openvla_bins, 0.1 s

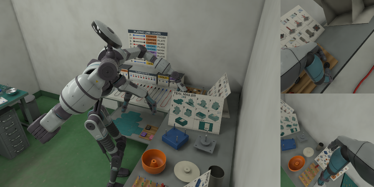R -10 79 960, 4 86 51, 99 2 -11, 119, tips 21 -14 152, 30 130 154, 6 130 155. L 440 46 2109, 4 86 50, -69 -34 64, 19, tips 24 -31 133, 25 -85 135, 8 -54 93. Base. Camera 1127, -3 -86 -51

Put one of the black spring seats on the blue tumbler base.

128 128 128 128 128 128 255 128 128 128 128 128 128 128 128 128 128 128 128 128 128 128 24 128 128 128 128 128 128 128 128 128 128 128 128
